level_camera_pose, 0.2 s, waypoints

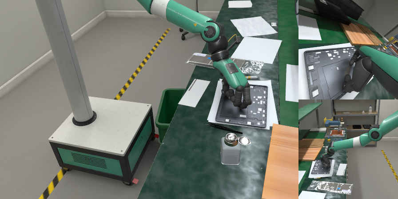R 244 629 827, 0 100 3, 35 3 -94, 23, tips 24 28 134, 25 88 133, 8 54 93. Camera 633, -6 57 82, 99 11 0
R561657457500600503535503406023t500500500i500500500m500500500

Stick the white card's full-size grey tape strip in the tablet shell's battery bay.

R560659458499600503535504406032t501494499i498507503
